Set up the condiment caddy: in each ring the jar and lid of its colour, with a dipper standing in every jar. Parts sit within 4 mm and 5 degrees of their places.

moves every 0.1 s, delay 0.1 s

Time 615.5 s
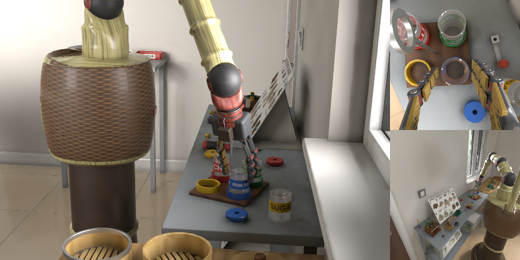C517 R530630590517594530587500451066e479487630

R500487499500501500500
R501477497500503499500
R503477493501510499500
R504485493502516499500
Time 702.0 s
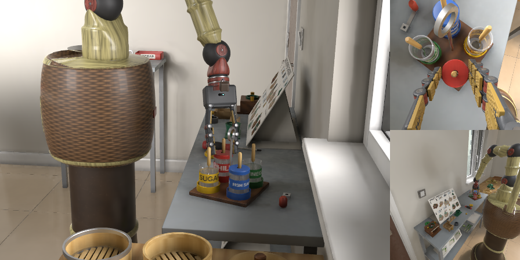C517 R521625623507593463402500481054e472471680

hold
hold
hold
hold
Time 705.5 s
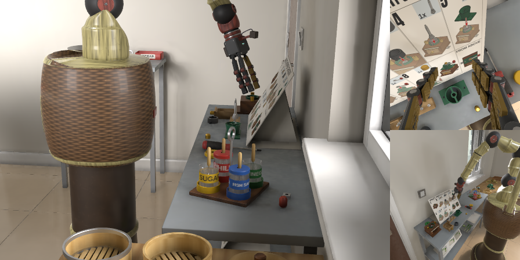C517 R552601732537591480454499411068e469452730

R514491554501489499500
R514492554501489499500
R514491554501489499500
R514491554501490500500
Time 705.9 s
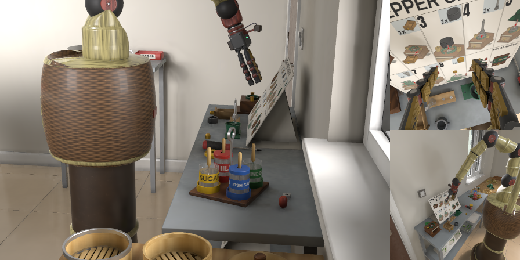C517 R560598759541590487471500404068e474452741

R514491554500490500500
R514491554501490499500
R513491554501491499500
R514490553501492499500
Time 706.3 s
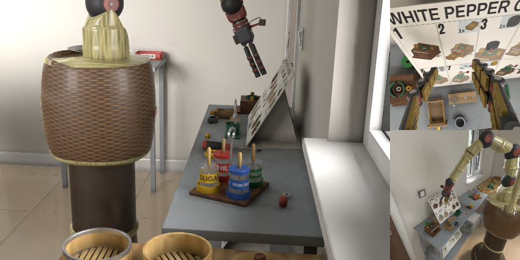C517 R565595779542590492483499401068e477453749

R514491553501492499500
R513492553501492499500
R513495552501493499500
R514506549501494499500
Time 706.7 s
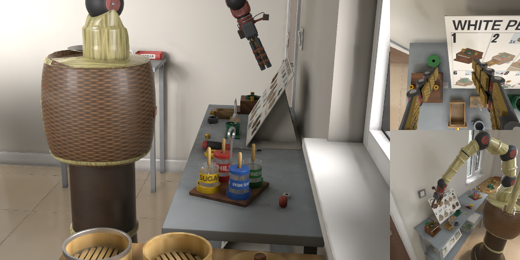C517 R573592805544590497496499400068e482457762

R514521543501495499500
R512538528501496499500
R510548514
R507553502
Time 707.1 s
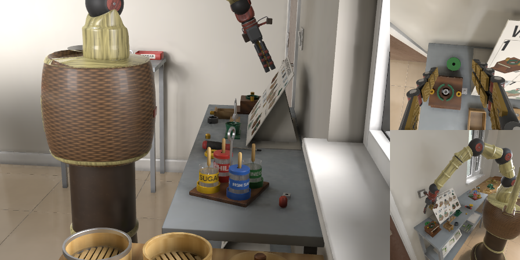C517 R579601821544590500502499400068e488467770

R506552498
R505547497501501499500
R503540497
R502529498
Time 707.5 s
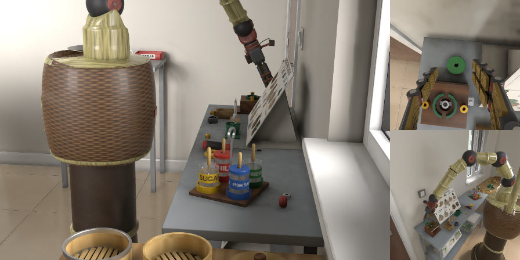C517 R582626822544590500501500400068e496487776

R501519497
R500508498
R499501498
hold
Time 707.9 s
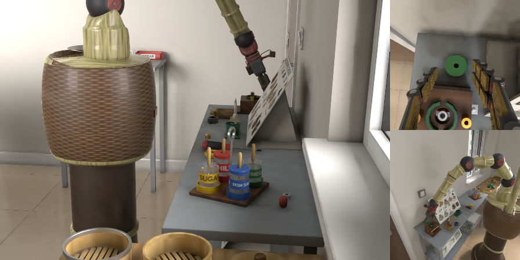C517 R583633822544590500501500400068e497492777

hold
hold
hold
R498498498
R498498497
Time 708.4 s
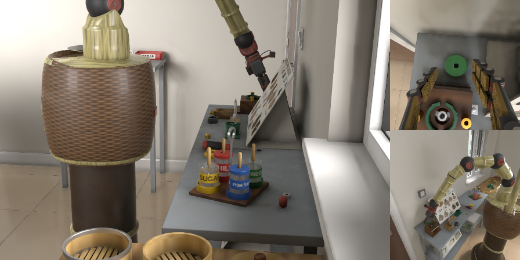C517 R583633822544590501501500400068e497492777

hold
hold
hold
R503506499
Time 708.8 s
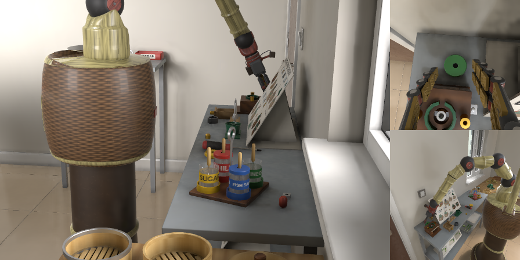C517 R583633821545590501501500400068e497492776

R507513499
R509519498
R509517499
R506513499
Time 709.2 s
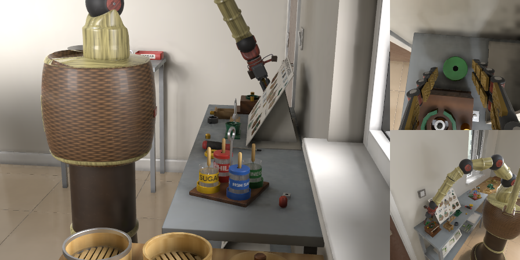C517 R586640821544590500501500400068e501499777

R503507499
R501502499
hold
hold
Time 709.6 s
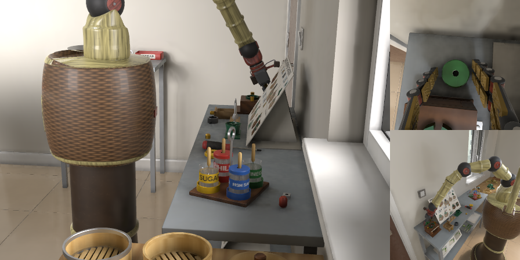C517 R588644821544590501501500400068e502502778

R499498498500500500480
hold
hold
R498498499
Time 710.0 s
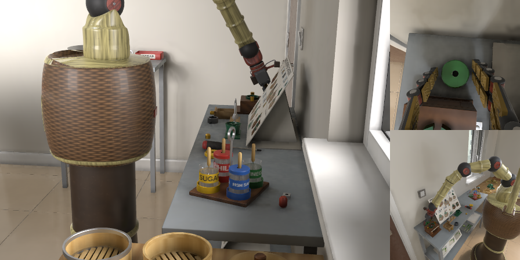C517 R588644821544590500501500400068e502502778

hold
hold
hold
hold
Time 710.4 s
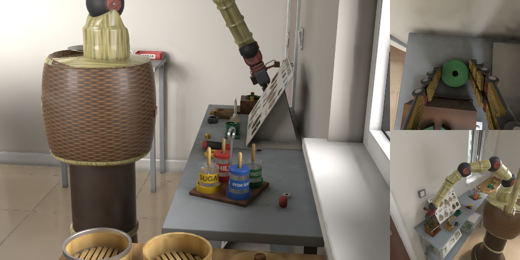C517 R588644821544590500501500400056e502502778

hold
R499497499500500499490
hold
hold
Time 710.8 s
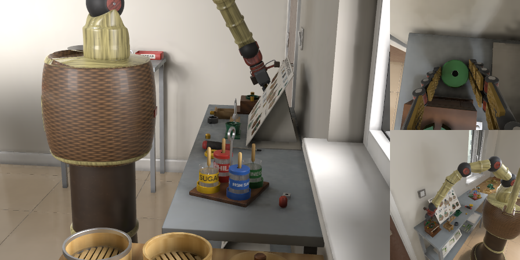C517 R588644821545590500501500400055e502502778

R498498499
hold
hold
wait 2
R499485498
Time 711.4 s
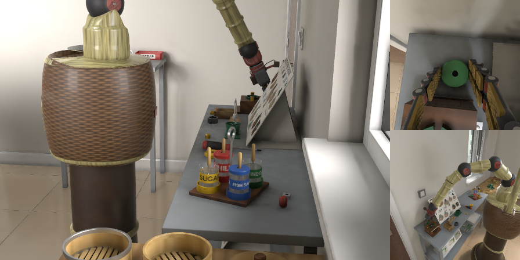C517 R588644821545589500501500400055e501502778

R499471499
R499455499
R497447498
R498441499
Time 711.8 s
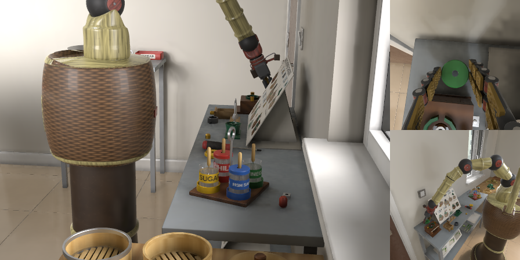C517 R588634821545589501501500400055e500494776

R499442499
R500443499
R499443499500500501500
R499443499500499501500
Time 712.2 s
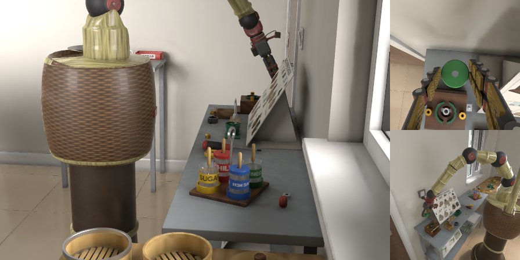C517 R588610821545589501502500400055e495476772

R499442499500497500500
R499442498500495499500
R498442495500493499500
R496448484500494498500
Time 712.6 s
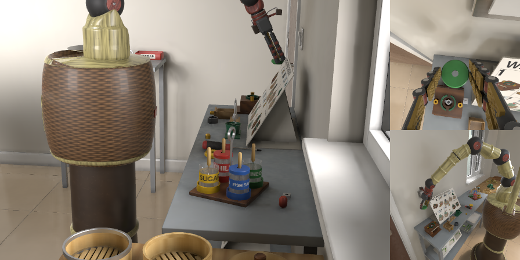C517 R588586821546589503506501400055e489461767

R493456471500495497500
R490475457500496496500
R489490449500497495500
R488503446500497495500
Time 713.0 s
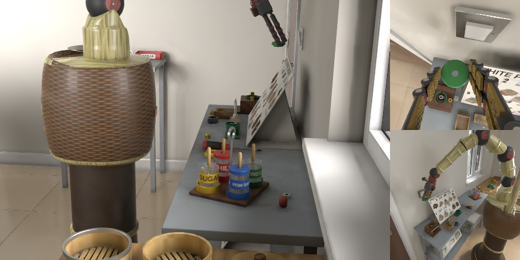C517 R585569807550586508515500401055e479446753

R489506447501497495500
R488508447501497496500
R487508446500497496500
R487508446499498497500
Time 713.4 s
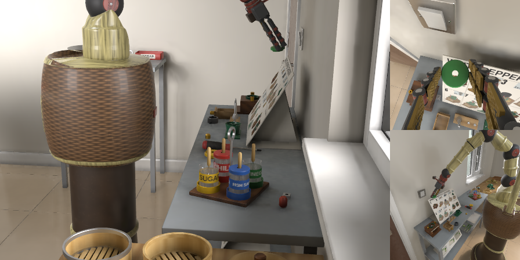C517 R580572785555582512520501402055e472443740

R487508446500498498500
R487507446500497499500
R487509445499497500500
R488508446499498500500
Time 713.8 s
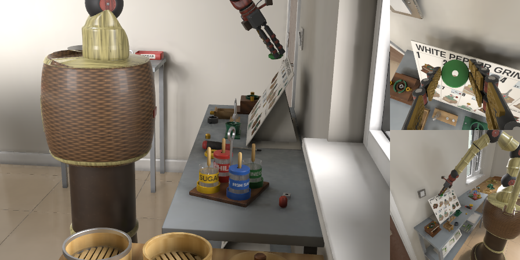C517 R576576765557581514523500403055e467444732

R488509446499498500500
R487508446500498500500
R487508446500498500500
R487508446
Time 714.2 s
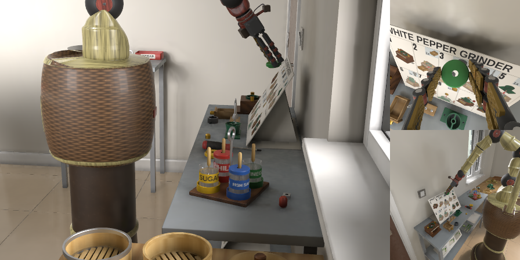C517 R571580742557581516527500404055e464443722

R488508446499499501500
R488508446499499501500
R488509446499499502500
R487509445498500502500
